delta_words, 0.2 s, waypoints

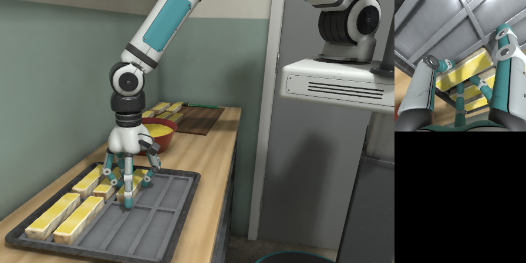R -152 360 624, 0 100 0, -98 0 19, 42, tips 0 -30 146, 96 -31 141, 17 23 145, -17 23 145, -99 -32 140. Base. Camera 1205, 1 34 94, 100 -2 0

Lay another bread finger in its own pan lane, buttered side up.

R left 1 up 13 open 5t500500500i500500500m502504501r498503501l499500499 B500500500
